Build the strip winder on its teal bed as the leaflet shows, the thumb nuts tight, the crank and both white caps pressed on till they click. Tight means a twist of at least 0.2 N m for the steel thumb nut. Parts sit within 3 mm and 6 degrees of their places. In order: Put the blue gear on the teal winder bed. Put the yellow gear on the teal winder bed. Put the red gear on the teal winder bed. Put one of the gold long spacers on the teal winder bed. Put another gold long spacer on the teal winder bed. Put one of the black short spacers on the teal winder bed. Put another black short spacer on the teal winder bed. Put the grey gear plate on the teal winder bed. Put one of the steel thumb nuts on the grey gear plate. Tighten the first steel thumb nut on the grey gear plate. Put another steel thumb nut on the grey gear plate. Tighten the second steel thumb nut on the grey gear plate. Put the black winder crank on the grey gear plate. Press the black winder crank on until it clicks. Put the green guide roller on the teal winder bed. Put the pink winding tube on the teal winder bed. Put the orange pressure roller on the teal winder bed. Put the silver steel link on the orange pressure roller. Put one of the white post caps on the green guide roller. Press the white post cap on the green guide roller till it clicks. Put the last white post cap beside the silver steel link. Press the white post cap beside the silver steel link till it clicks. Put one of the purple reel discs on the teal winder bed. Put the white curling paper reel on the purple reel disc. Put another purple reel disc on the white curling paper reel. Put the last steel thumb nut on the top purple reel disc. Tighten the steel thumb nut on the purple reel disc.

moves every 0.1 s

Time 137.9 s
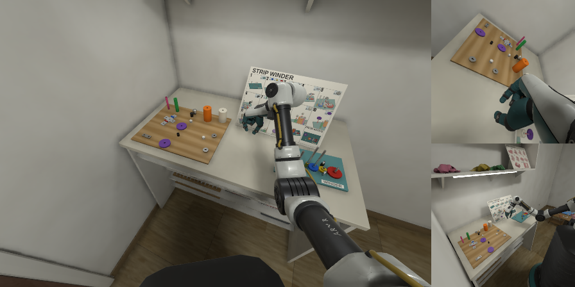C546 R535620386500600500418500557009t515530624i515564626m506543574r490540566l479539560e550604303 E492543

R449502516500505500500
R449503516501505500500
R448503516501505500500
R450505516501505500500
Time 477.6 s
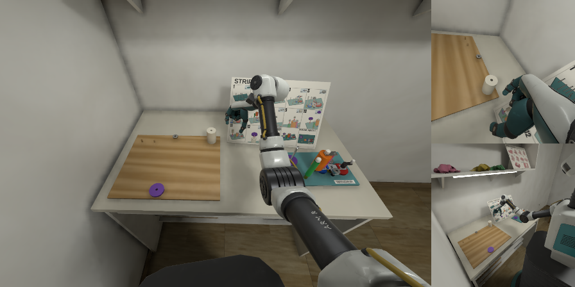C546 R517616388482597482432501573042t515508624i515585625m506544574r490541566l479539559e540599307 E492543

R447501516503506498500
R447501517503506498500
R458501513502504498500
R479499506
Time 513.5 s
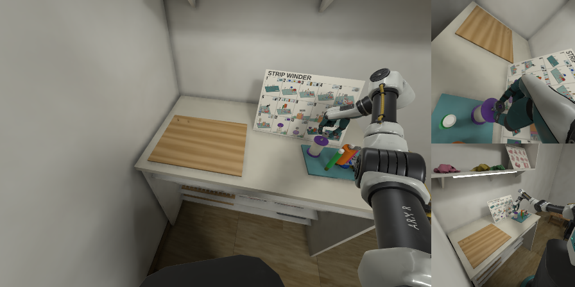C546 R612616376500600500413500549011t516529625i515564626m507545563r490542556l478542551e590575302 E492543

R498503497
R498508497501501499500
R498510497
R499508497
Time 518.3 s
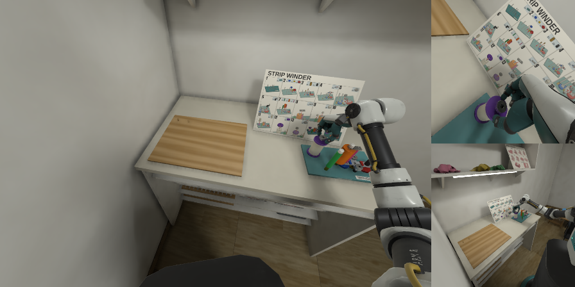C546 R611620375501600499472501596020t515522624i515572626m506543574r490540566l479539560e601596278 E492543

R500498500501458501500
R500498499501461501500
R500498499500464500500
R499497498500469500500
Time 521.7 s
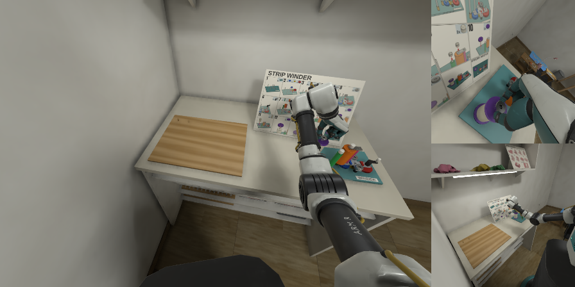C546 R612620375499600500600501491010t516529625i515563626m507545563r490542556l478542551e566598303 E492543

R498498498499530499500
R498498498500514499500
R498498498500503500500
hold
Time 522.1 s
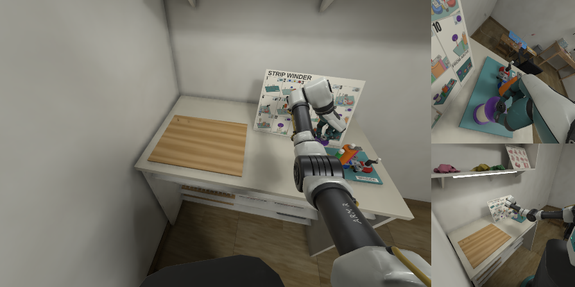C546 R612620375500600500593500464010t516529625i515563626m507545563r490542556l478542551e563590309 E492543

Rt501516495i503483494r500501500
R499498498500498500500t500507498i501492498
R499498498500496500500t500499500i500501500r500499500
R499498499500485500500t499497500i499502500r500499500
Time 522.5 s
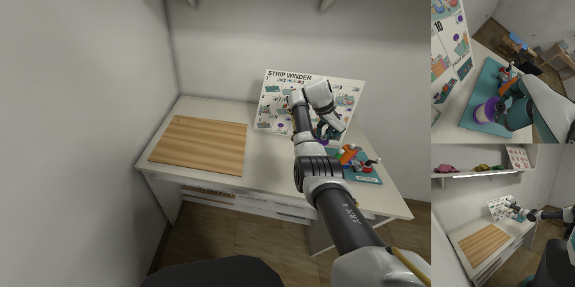C546 R612620375500600499594499466012t516528625i515564626m507545563r490542556l478542551e563590309 E492543

R499498499501470501500t499496500i499504500
R499498498501459501500t499495500i500505499m500500502r500499502l500499501
R500497498500452500500t499498500m500499507r500499506l501498505
R500497499500447500500i500502500m500500507l500499504
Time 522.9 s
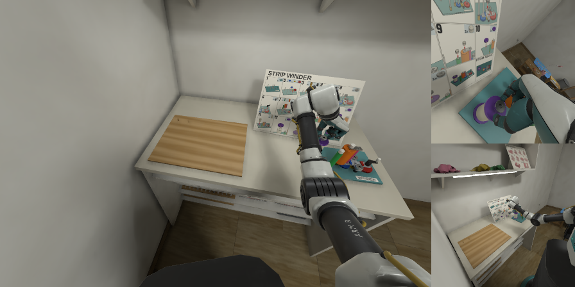C546 R612620375500600500600500509018t515524625i515569626m507544564r490541557l478541552e570603298 E492543

R499498500501444500500i500499500m500500506l500499503
R499498499501444500500m499500505r500500502l500500502
R499497499501444501500r500500502
R498497499500444501500r500500502l500500502
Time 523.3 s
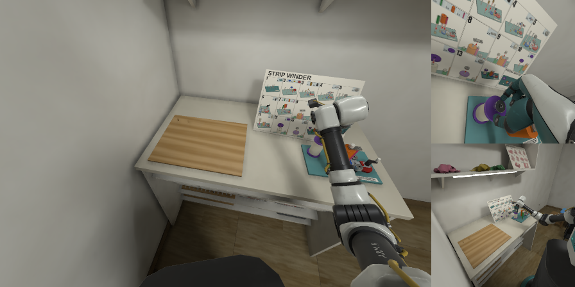C546 R612620375501600499556500583018t515524625i515569625m506544573r490540563l478540556e588606283 E492543

R498497499500446501500m500500502r500500502
R499497499501449501500r500500502l500500502
R500497499501452502500
R500497500501454502500r500500501
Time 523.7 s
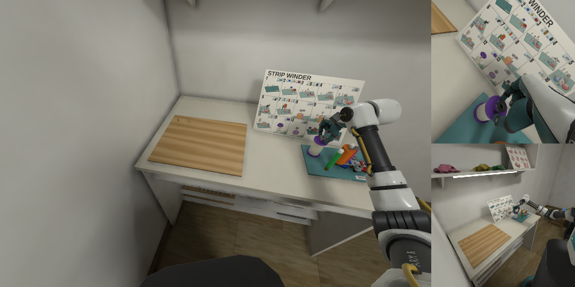C546 R612620375501600499485501599018t515524625i515569625m506543574r490540565l478540558e601597277 E492543

R500497500501456501500
R499498499501460501500l501499501
R499498499500463501500
R499498499500467500500
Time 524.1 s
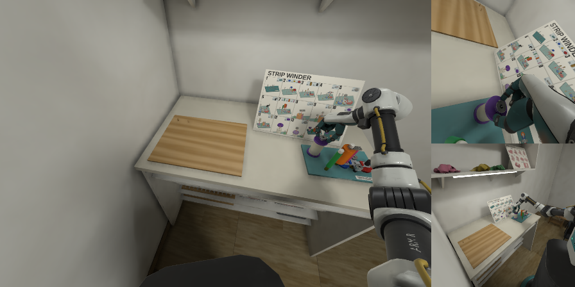C546 R612620375500600500433500574018t515524625i515569625m506543574r490540566l479539559e597589289 E492543

R498498499500479500500
R498498498
R499497497
hold
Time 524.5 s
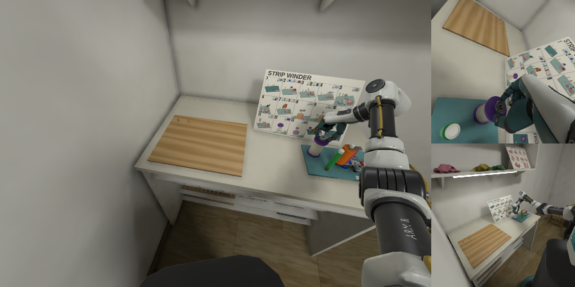C546 R612620375500600500420500560018t515524625i515569625m506543574r490540566l479539560e594584295 E492543

hold
Rt500506500i500495500
R498498499501502500500
R498498498501503500500i500495500
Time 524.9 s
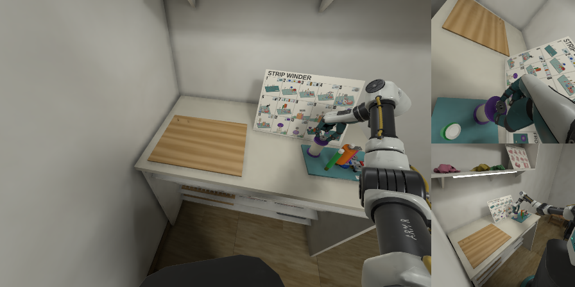C546 R612620375500600500421500561013t515527625i515566626m506543574r490540566l479539560e594584295 E492543

R499498498500505500500t500500499i500495500
R500498498500517500500t501505499i501495499
R500499498500530499500t501512497i501489497m500500497r500500498l500500498
R499499497500537499500t502519495i502484494r500500497
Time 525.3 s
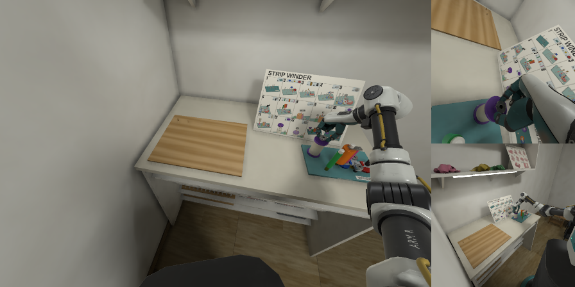C546 R612621375501600500437501578011t514529624i515565626m506544574r490540565l479539559e599590287 E492543

R499498498500542500500i502483494m500500497l501500497
R499498499501544500500m500500497r500500497
R499498499501547500500m500500497r500500497l501501497
R499498499500549500500m500500497
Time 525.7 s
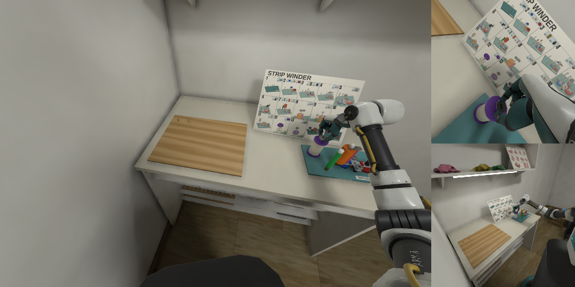C546 R612621375501600500494500600010t514530624i515564625m506544570r490540562l479539556e601598276 E492543

R499499499500551500500m500500497r500500497l500500498
R499498499500554500500m500500497l500500498
R499498499500556499500t503516495m500500497r500501497l500500498
R499498499499556499500
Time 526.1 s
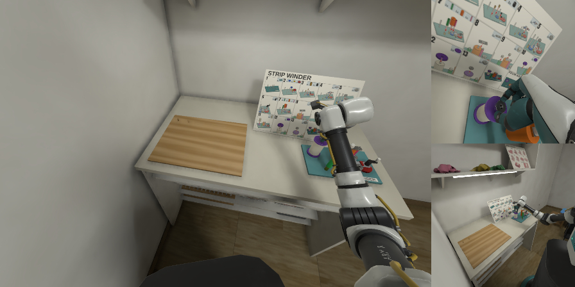C546 R612621376500600500565500576010t515530624i515564625m506544566r491540559l479540553e586607284 E492543

R499498499499556499500m500500497l500501498
R499498499499557500500m500501498r499501498
R499498498499553499500
R499498498499547499500
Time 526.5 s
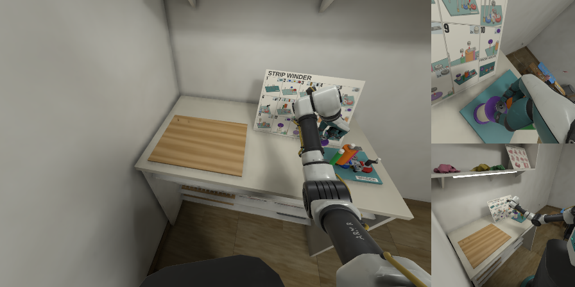C546 R612621375499600500600501507010t515529624i515564625m506545563r490542556l479541551e568601300 E492543

R499498499499543499500t502517495m500501499r500502499l500501500
R499498498499530500500
R498497498500514500500
hold
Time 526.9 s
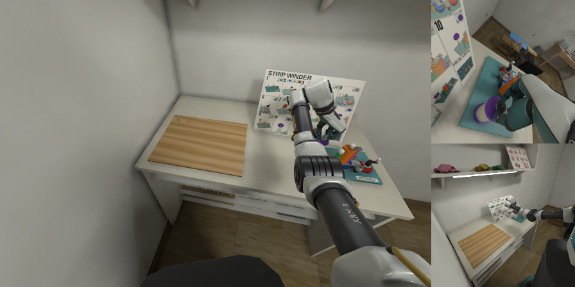C546 R612621375500600499593500464011t515529624i515564625m506546562r490543556l478542551e563590309 E492543

R499498498
Rt502515496i502486496
R499498498500498500500t501507498i501493498
R499498499500496500500t500499500i500501500
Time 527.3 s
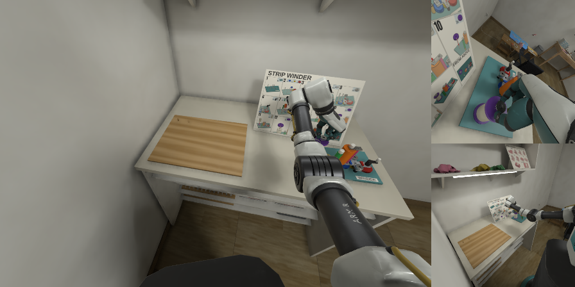C546 R612621375500600500594500465011t515529624i515564625m506546562r490543556l478542551e563590309 E492543

R499497499500485500500t500497500i500502500
R499497499500471500500t500496500i500503500
R499497498500461500500
R500497498500453500500
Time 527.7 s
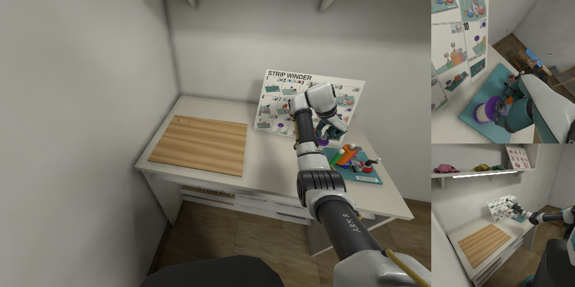C546 R612620375500600499600500500017t515525624i515568625m506546562r490543556l478542551e567600302 E492543

R500497498501447500500m500499502r500499501l500499501
R499498499501444500500i500501500m500498506r500499502l500500503
R499498499501444500500m500498507r500498506l500499503
R499498499500444501500m500499507r500499504l501497504
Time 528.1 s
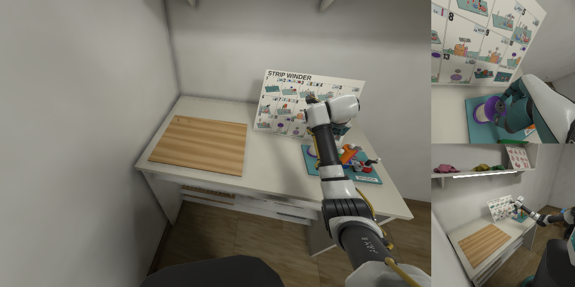C546 R612620375501600499571500570017t515525624i515569625m506543568r490542558l478541553e583607286 E492543

R499497499500444501500m500500505r500498506l501498505
R499497499501448501500m500500504r500499505l500500503
R499497499501449501500l500501503
R499497499500453502500m500500502l500500502
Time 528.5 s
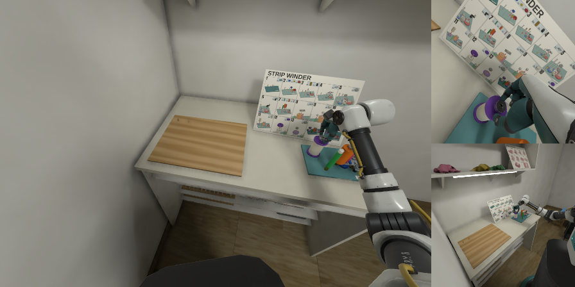C546 R612620375502600499501501600017t515525624i515569625m507543573r490540565l478540558e600599277 E492543

R500497500500455502500r500500501
R501497500501457501500
R500498499501460501500
R499499499501463501500
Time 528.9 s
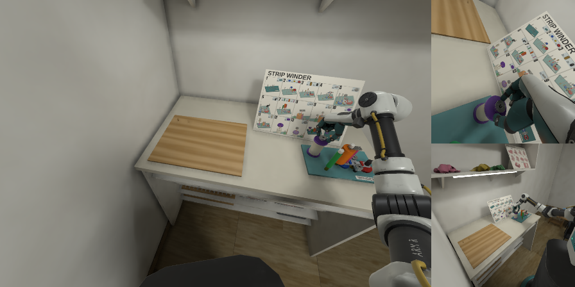C546 R612620375501600500443500582017t515525624i515569625m507543574r490540566l478539559e599591285 E492543

R498499499500467500500
R498498498500478500500
hold
hold
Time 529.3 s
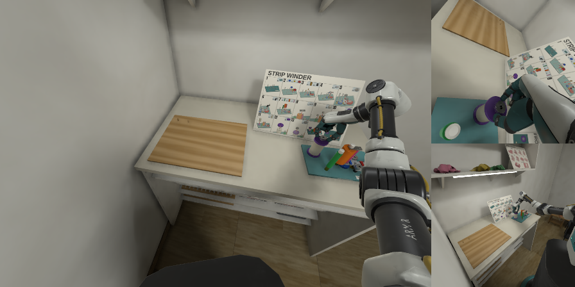C546 R612621375500600500420500560017t515525624i515569625m507543574r490540566l478539559e594584295 E492543

hold
R499498498
Rt500505500i500495500
hold
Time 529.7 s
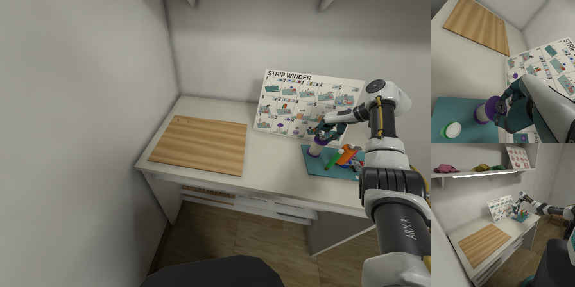C546 R612621375500600500420500560016t515525624i515568625m507543574r490540566l478539559e594584295 E492543

R498498498500502500500i500495500
R499498498500503500500t500501500i500498500
R499498498501505499500t501507498i501493498m500501499r500500499l501500499
R500498498501516499500t502514496i502486496m500500497r500500497l501500497
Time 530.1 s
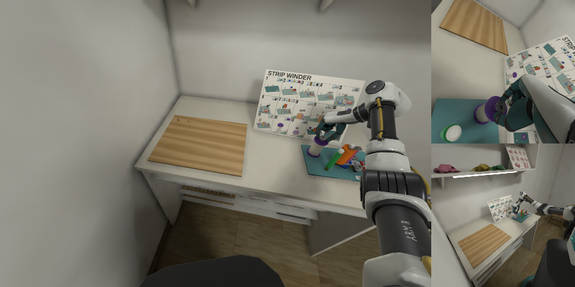C546 R612621375500600500423500563012t515528624i515566626m507543574r490540566l479539559e595585294 E492543

R500499498500529500500t502517495i503483495
R499498498500537500500m500500497r500500497
R499498498500541500500t502516495i502483494m500500497r500500497l501500498
R498498498500543500500m500500497l501501498
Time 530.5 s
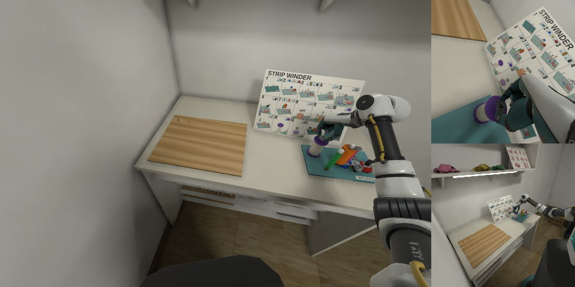C546 R612621375501600500461501592010t514530624i516565625m507543570r490540562l479539556e601594280 E492543

R498498499500545500500m500500497r500500497l500501498
R499498499500548500500t504515496i503483495m500500497r500500497l500500498
R499498499500551500500
R499498499500555499500m500500497r500501498l500501498
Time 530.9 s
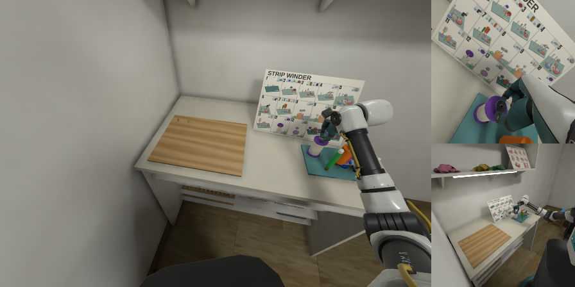C546 R612621375499600500528500596010t514530624i516564625m507543566r491540559l479540553e596602278 E492543

R499498499500556499500
R499498499499557499500
R499499499499556499500t503517495m500501498r499501498l500501499
R498498499499557499500
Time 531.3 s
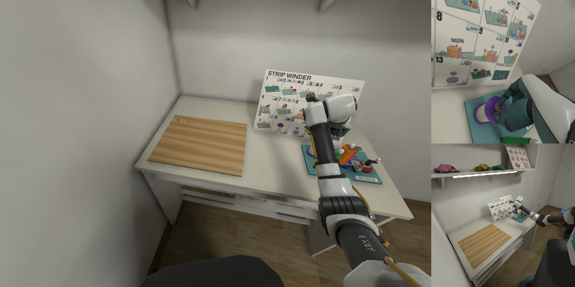C546 R612621375499600500589500546010t515529624i516563625m507544564r490541557l479541552e576607292 E492543

R498498499499554499500
R498498499499549500500i502485495m500501500r500502499l500500499
R498498498499544500500
R498498498499532500500
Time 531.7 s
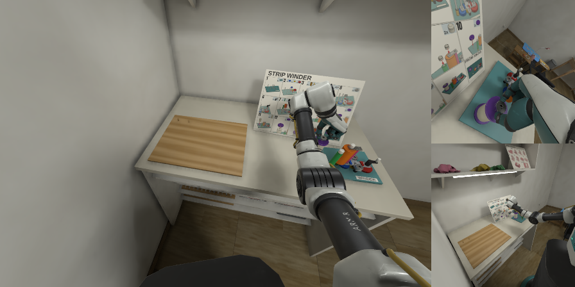C546 R612621375499600501597501478011t514529624i516564625m507545563r490543556l478542551e565595306 E492543

R498498498499516499500
R498498498499504500500
hold
Rt504516495
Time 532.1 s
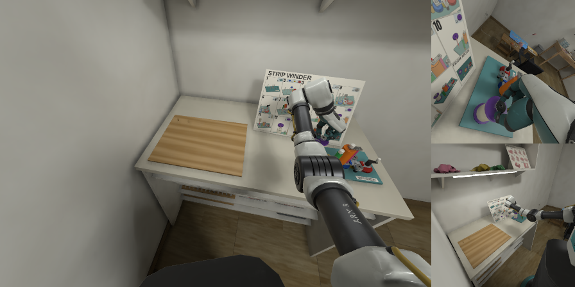C546 R612621375500600500593500464011t514529624i516564625m507545563r490543556l478542551e563590309 E492543

R499498499500498500500t502508498i501493498
R499498499500497500500t499500500i500501500
R499497499500487500500t499497500i500502500
R499497499500472500500t500496500i500503500
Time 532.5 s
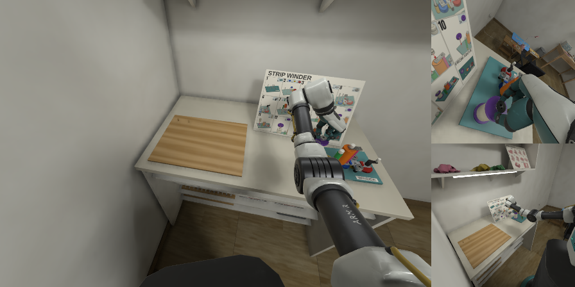C546 R612621375499600499596500472013t514528624i516566626m507545563r490543556l478542551e564592308 E492543

R499496498500461500500t500497500
R500496498501453500500
R500497498501448500500m500499502r500499502l500499501
R499498499500445500500i500501500m500499505r500498504l500499503
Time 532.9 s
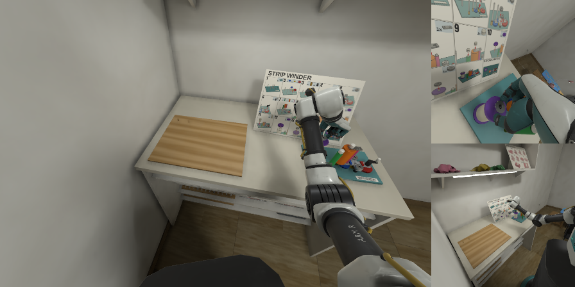C546 R612620375500600499593500536017t514525624i516568625m507545563r490543556l478541551e573605294 E492543

R499498499500445500500t501500500m500500506r500497505l501498506
R499498499501444500500m499500506r500499506
R499498499501444501500i499500500m499500506l500500502
R499497499500446501500m500500502r500500503l500500502
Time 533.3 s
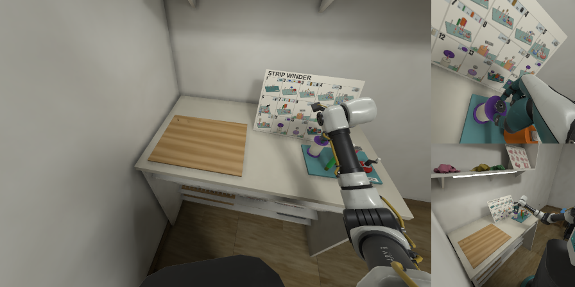C546 R612621375501600499539500592017t515525624i516569625m506544571r490541563l478539556e593604280 E492543

R499497499500450501500m500500502r500500502l501499502
R500497499501452502500m500500502r500500502l501499503
R500497499501454502500m500500502r500500502
R501497500500457501500m500500502
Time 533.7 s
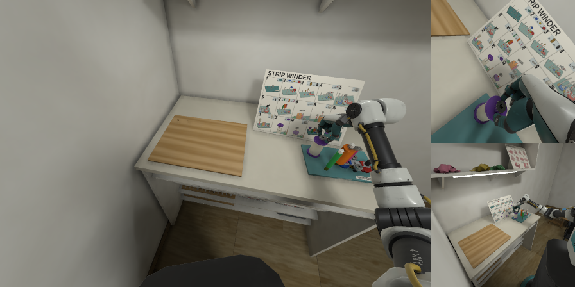C546 R612620375501600500471501596017t515525624i515569626m506544573r490541565l479539559e602595279 E492543

R500498500500460501500
R499499499501462501500
R499499498501466500500
R498498498500477500500
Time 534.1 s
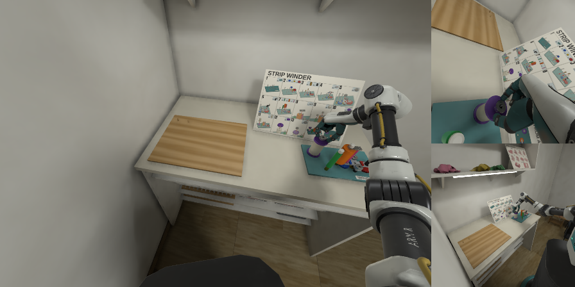C546 R612621375500600500425500567017t515525624i515569626m506544574r490541566l479539559e596587292 E492543

hold
hold
R500498497500500500500
hold
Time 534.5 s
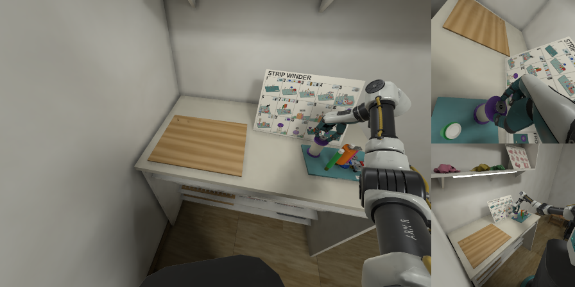C546 R612621375500600500420500560017t515525624i515569626m506544574r490541566l479539559e594584295 E492543

hold
R498498499500501499500t500504500i500495500
R498498499500502499500i500494500
R498498498500503500500t500504500i500494500
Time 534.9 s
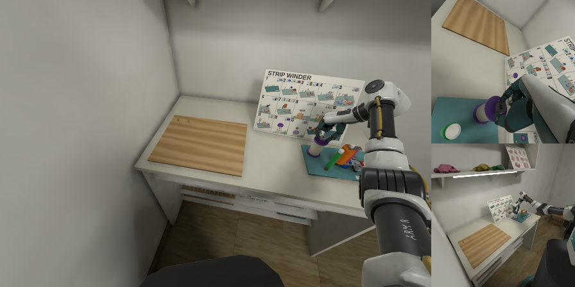C546 R612621375501600500420500561014t515527624i515567626m506544574r490541566l479539559e594584295 E492543

R499498498501505500500t500501500i500498500
R500499498500517500500t501507499i501492498m500500499r500500499
R500499498500529500500t501514496i502486495m500500497r500500497l500500498
R499499498500536500500t502517495i503482494l501500497
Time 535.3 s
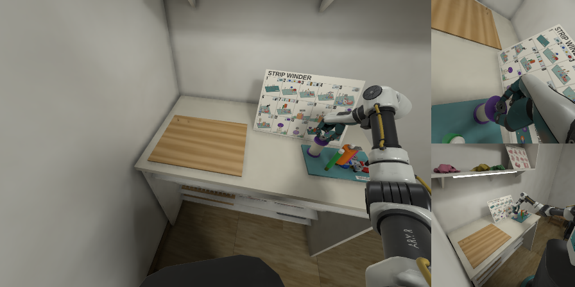C546 R612621375501600500437501577011t514528624i515564626m506544573r490541565l479539559e598590287 E492543

R499498498500540500500m500500497r500500497
R499498498500543500500t503517495i503482494m500500497r500500497l501501497
R498498499501546500500m500500497r500500497
R498498499501549500500m500500497r500500497l500500498
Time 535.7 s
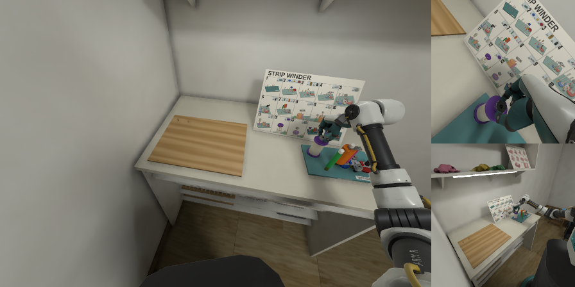C546 R612621375500600499491501600010t514529624i515564625m507544569r490541561l479540555e601597277 E492543

R498498499500552500500t504516495m500500497r500500497l500500498
R499498499499554499500
R499498499499556499500m500500497r500501497l500501498
R498498499500557499500
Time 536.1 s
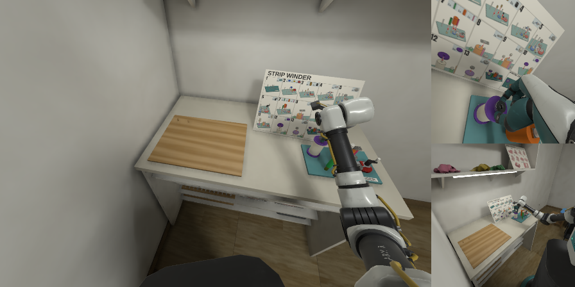C546 R612621376499600500563501578010t515529624i515564625m507544566r490541558l479540553e586607284 E492543

R498498499499556499500t503517495m500500497
R498498499499556499500r499501499l500501499
R498498499499555499500
R498498499499550499500
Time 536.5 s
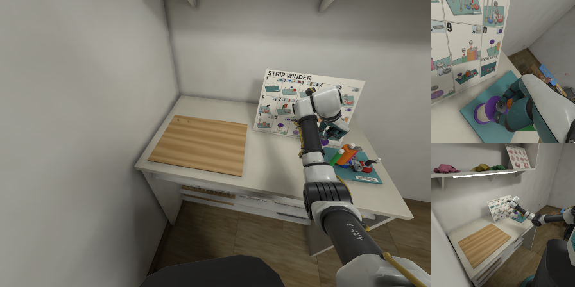C546 R612621375499600500600501509010t514529624i515563625m507544563r490542556l478541551e569602300 E492543

R498497499499544500500
R498497498499532500500
hold
R498497498499504499500
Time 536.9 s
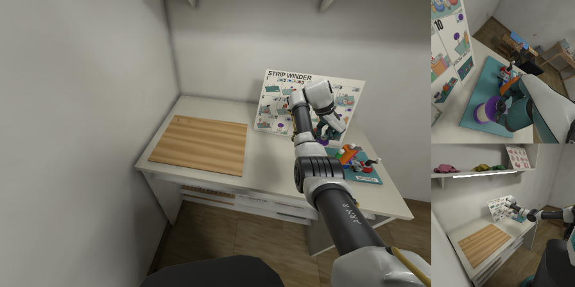C546 R612621375499600500594500465010t514529624i515564625m507544563r490542556l478541551e563590309 E492543

hold
R498497499500500500500
Rt504517495i502483495m500501499r500501499l500501500
Rt504516495i502484495
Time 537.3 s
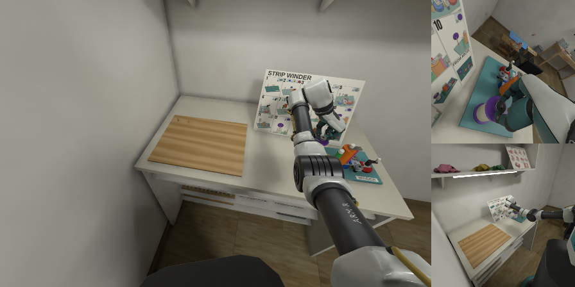C546 R612621375500600499593500464010t515529624i515564625m507544563r490542556l478541551e563590309 E492543

R498498499500499500500t502508498i501492498
R499498499500497500500t499500500i501500500m500499501r500499500l500499500
R499497499500486500500t499497500i500502500
R499496499501472500500t499496500i500503500
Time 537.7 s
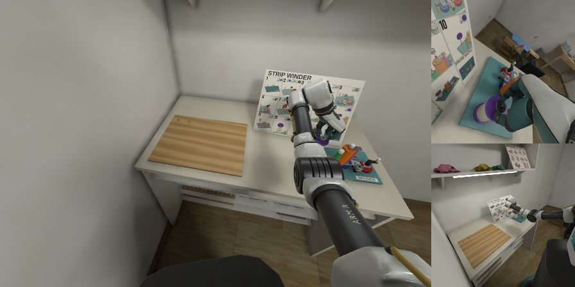C546 R612621375500600499596500472013t514528624i515567626m507544563r490542556l478541551e563592308 E492543

R499496498501462500500t500497500
R500496498500454500500
R500497498500448500500r500500501l501500501
R500498499500444500500m500499505r500499502
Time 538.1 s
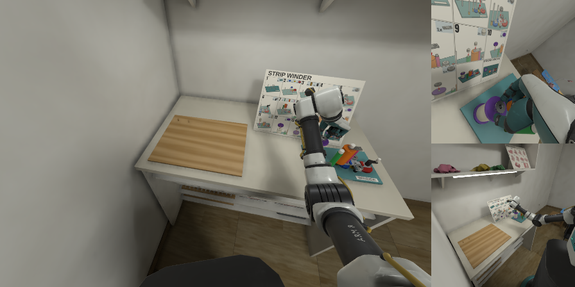C546 R612620375500600499594500535016t514525624i515568626m507544563r490542556l478541551e573605295 E492543

R499498499500444500500m500500506r500499506l501499505
R499498499500445501500m500501507r500499505l500499504
R499498499500445501500m500500505
R499497499501446501500m499500505r500500502l501498503
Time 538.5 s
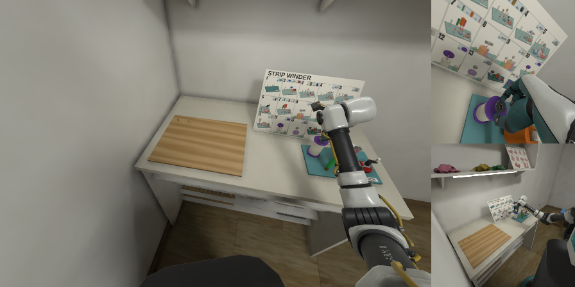C546 R612620376501600498540501592017t514525624i515569626m507544571r490540562l478540556e592604281 E492543

R499497499501447502500r500500502l501499503
R500497498501451502500r500500502
R500497499501454501500m500500501r500500502
R501498499500456501500r500500502l500500501
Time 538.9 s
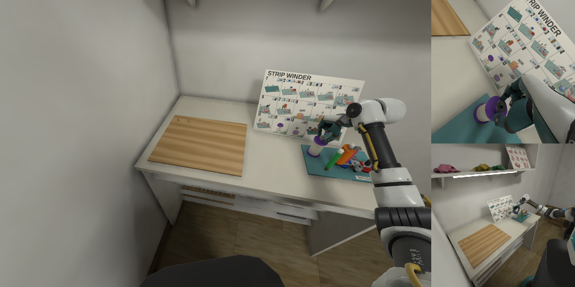C546 R611620375502600500470501595016t514525624i515569626m506543574r490540564l479539558e601595279 E492543

R500499500500460501500r500500502l500500501
R499499500500463501500
R499499498500467500500
R498498498501479500500
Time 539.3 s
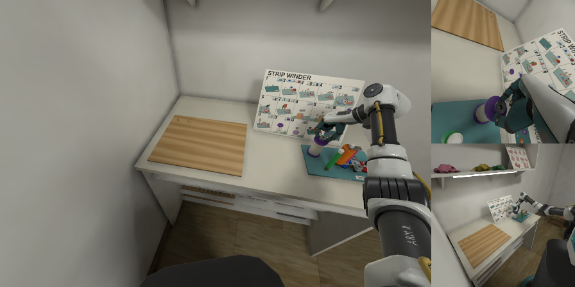C546 R612621376500600500425500566016t514525624i515569626m506543574r490540566l479539559e595586293 E492543

hold
R499498497500499500500
hold
R499498498
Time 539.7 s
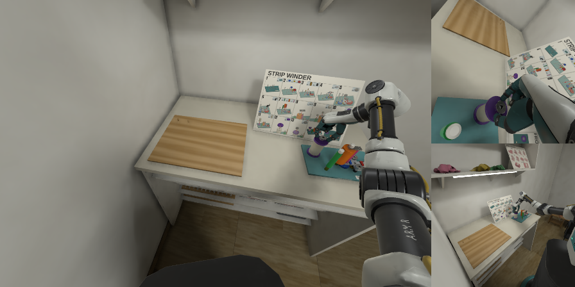C546 R612621375500600500420500560016t514525624i515569626m506543574r490540566l479539559e594584295 E492543

Rt500505500i500494499
R499498499500501499500
R499498498500502500500i500494500
R498498498500502500500t501502499i501498499
